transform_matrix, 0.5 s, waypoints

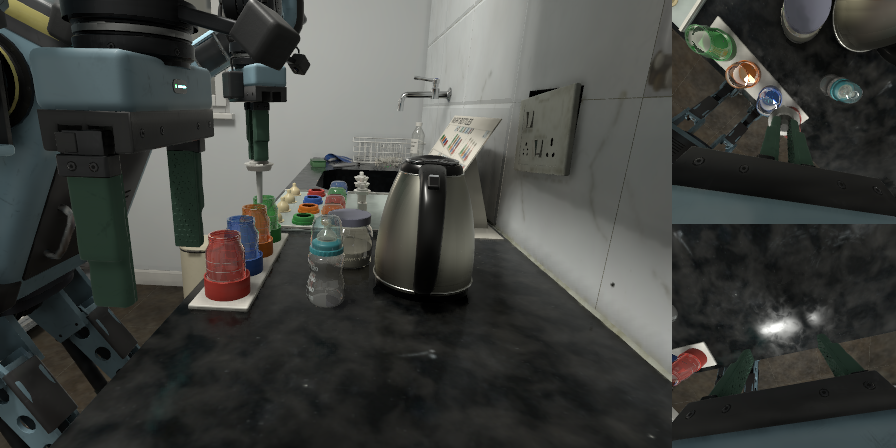R 402 -431 179, 0 1 -100, -1 -100 -1, 89. L 380 -64 208, 1 0 -100, 58 -81 1, 11. Base. Camera 534 -680 276, -5 96 -27, 100 6 3
right matrix: 1.000 -0.008 0.001 0.402 -0.008 -1.000 0.011 -0.431 0.001 -0.011 -1.000 0.179; gripper: 0.089
left matrix: 0.812 0.584 0.014 0.380 0.584 -0.812 -0.004 -0.064 0.009 0.012 -1.000 0.208; gripper: 0.011
base: 0.000 0.000 0.000

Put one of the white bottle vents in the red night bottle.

right matrix: 1.000 -0.008 0.002 0.402 -0.008 -1.000 0.012 -0.431 0.002 -0.012 -1.000 0.180
left matrix: 0.812 0.583 0.013 0.346 0.584 -0.812 -0.009 -0.133 0.006 0.015 -1.000 0.192; gripper: 0.000
